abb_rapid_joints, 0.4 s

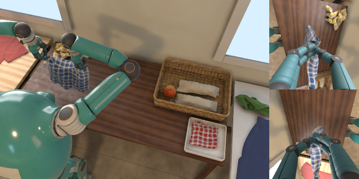R joints 106 61 -59 123 98 -99 -95, 400 -116 1108, 27 0 -96, -96 -3 -27, 0, tips 0 -7 145, 12 5 146, -12 5 147. L joints 115 65 -69 124 -79 92 86, 395 116 1110, 27 0 -96, 96 0 27, 0, tips 0 8 145, 12 -5 147, -12 -5 147. Torso joints 467. Base. Camera -327 -607 2050, 56 16 -81, 29 -96 2
T_ROB_R: MoveAbsJ [106.4,61.2,-58.6,122.7,97.7,-98.9,-95.2], vmax, fine, tool0;
T_ROB_R: g_MoveTo 0.0;
T_ROB_R: Set_thumb [0.0,-7.4,145.5];
T_ROB_R: Set_index [11.5,4.8,146.3];
T_ROB_R: Set_middle [-11.5,5.2,146.7];
T_ROB_L: MoveAbsJ [115.4,64.6,-69.2,123.6,-78.6,91.7,85.8], vmax, fine, tool0;
T_ROB_L: g_MoveTo 0.0;
T_ROB_L: Set_thumb [0.0,8.3,145.4];
T_ROB_L: Set_index [11.5,-4.7,146.8];
T_ROB_L: Set_middle [-11.5,-4.7,146.8];
Set_torso [466.9];
Set_base [0.0,0.0,0.0];

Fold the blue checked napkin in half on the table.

T_ROB_R: MoveAbsJ [105.2,62.0,-58.6,123.8,98.3,-98.5,-95.1], vmax, fine, tool0;
T_ROB_R: g_MoveTo 0.5;
T_ROB_R: Set_thumb [0.0,-0.5,142.7];
T_ROB_R: Set_index [11.5,0.5,144.3];
T_ROB_R: Set_middle [-11.5,-0.1,144.4];
T_ROB_L: MoveAbsJ [114.3,65.3,-69.4,124.5,-78.1,91.4,86.1], vmax, fine, tool0;
T_ROB_L: Set_thumb [0.0,0.9,142.2];
T_ROB_L: Set_index [11.5,1.2,143.9];
T_ROB_L: Set_middle [-11.5,1.5,144.2];
